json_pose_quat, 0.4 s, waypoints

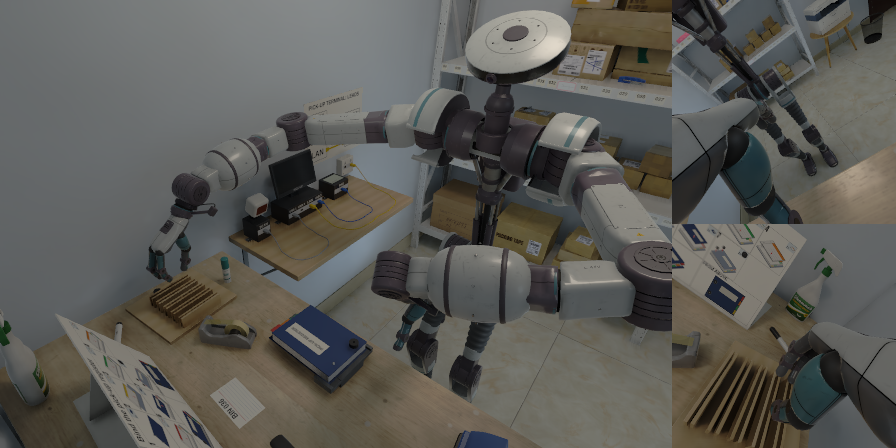R 760 -593 132, -1 1 -100, 100 4 -1, 36, tips 21 30 153, 34 86 154, 9 87 154. L 477 85 159, -1 0 -100, 100 3 -1, 119, tips 21 38 137, 30 -152 137, 6 -153 139. Base. Camera 1176 430 916, -63 -57 -52, -67 74 1
{"right": {"position": [0.760, -0.593, 0.132], "rotation": [0.006, -0.693, -0.721, -0.001], "gripper": 0.036, "thumb": [0.021, 0.030, 0.153], "index": [0.034, 0.086, 0.154], "middle": [0.009, 0.087, 0.154]}, "left": {"position": [0.477, 0.085, 0.159], "rotation": [0.002, -0.696, -0.718, 0.004], "gripper": 0.119, "thumb": [0.021, 0.038, 0.137], "index": [0.030, -0.152, 0.137], "middle": [0.006, -0.153, 0.139]}, "base": [0.000, 0.000, 0.000]}

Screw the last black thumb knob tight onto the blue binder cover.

{"right": {"position": [0.786, -0.666, 0.109], "rotation": [0.002, -0.713, -0.702, 0.000], "index": [0.034, 0.087, 0.154]}, "left": {"thumb": [0.022, 0.037, 0.136], "index": [0.030, -0.153, 0.138], "middle": [0.005, -0.154, 0.139]}}
